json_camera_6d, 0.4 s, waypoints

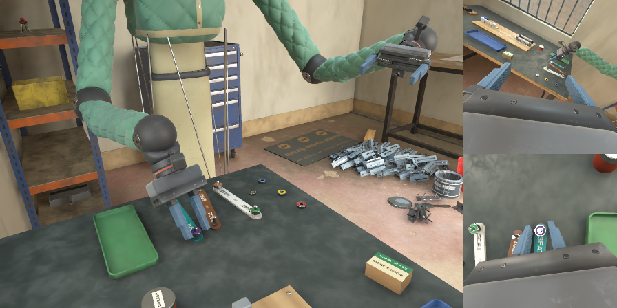R -72 151 684, 41 91 -6, -74 29 -61, 33. L 380 -197 821, -67 53 -52, -73 -35 58, 110. Camera 433, -4 -92 -40
{"right": {"position": [-0.072, 0.151, 0.684], "rotation": [0.537, -0.290, -0.792, -0.739, 0.293, -0.607], "gripper": 0.033}, "left": {"position": [0.380, -0.197, 0.821], "rotation": [-0.126, -0.773, -0.622, -0.735, -0.348, 0.582], "gripper": 0.110}}

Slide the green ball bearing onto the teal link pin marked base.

{"right": {"position": [-0.072, 0.147, 0.682], "rotation": [0.537, -0.289, -0.793, -0.739, 0.293, -0.607], "gripper": 0.038}, "left": {"position": [0.380, -0.197, 0.820], "rotation": [-0.128, -0.773, -0.621, -0.735, -0.347, 0.583], "gripper": 0.110}}
